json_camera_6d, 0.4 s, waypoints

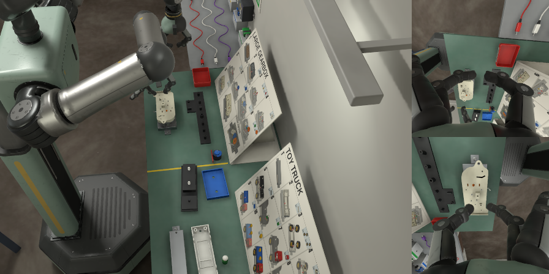R -169 -168 1518, -2 61 79, -98 15 -14, 24, tips 0 -22 145, 23 101 130, 0 20 147, -23 102 129. L -121 -352 1620, -3 61 79, 99 -8 9, 13, tips 0 16 129, 23 -102 129, 0 -15 131, -23 -102 130. Base. Camera 1251, 0 -60 -80
{"right": {"position": [-0.169, -0.168, 1.518], "rotation": [0.204, 0.777, -0.595, -0.979, 0.149, -0.141], "gripper": 0.024, "thumb": [0.000, -0.022, 0.145], "index": [0.023, 0.101, 0.130], "middle": [0.000, 0.020, 0.147], "ring": [-0.023, 0.102, 0.129]}, "left": {"position": [-0.121, -0.352, 1.620], "rotation": [-0.118, -0.791, 0.600, 0.993, -0.078, 0.092], "gripper": 0.013, "thumb": [0.000, 0.016, 0.129], "index": [0.023, -0.102, 0.129], "middle": [0.000, -0.015, 0.131], "ring": [-0.023, -0.102, 0.130]}, "base": [0.000, 0.000, 0.000]}

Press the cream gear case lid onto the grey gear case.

{"done": true}
